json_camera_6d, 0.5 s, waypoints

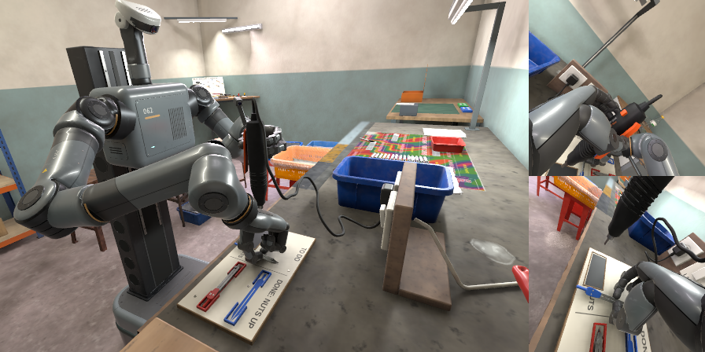R -1 167 554, 4 94 35, 77 -25 58, 0, tips 17 34 108, 24 52 109, 6 45 64, -14 43 57. L -17 -68 581, -30 39 -87, -95 -7 30, 40, tips 16 -18 124, 26 -75 124, 6 -75 125, -13 -39 59. Base. Camera 370, -5 -93 -37
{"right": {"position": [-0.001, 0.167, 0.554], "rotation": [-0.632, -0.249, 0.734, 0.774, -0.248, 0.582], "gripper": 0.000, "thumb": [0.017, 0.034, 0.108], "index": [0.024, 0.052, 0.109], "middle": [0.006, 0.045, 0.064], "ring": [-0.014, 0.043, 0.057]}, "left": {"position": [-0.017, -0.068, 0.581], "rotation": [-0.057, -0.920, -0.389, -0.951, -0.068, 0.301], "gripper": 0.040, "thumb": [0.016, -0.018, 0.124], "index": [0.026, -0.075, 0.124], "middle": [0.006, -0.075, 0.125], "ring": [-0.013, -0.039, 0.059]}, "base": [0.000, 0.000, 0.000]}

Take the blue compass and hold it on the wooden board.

{"right": {"position": [-0.001, 0.168, 0.554], "rotation": [-0.633, -0.248, 0.734, 0.773, -0.249, 0.583], "gripper": 0.000, "thumb": [0.018, 0.043, 0.104], "index": [0.023, 0.047, 0.106], "middle": [0.006, 0.045, 0.065], "ring": [-0.013, 0.043, 0.057]}, "left": {"position": [-0.018, -0.069, 0.581], "rotation": [-0.058, -0.920, -0.387, -0.951, -0.067, 0.302], "gripper": 0.025, "thumb": [0.019, -0.036, 0.121], "index": [0.025, -0.065, 0.123], "middle": [0.006, -0.067, 0.123], "ring": [-0.013, -0.039, 0.058]}, "base": [0.000, 0.000, 0.000]}
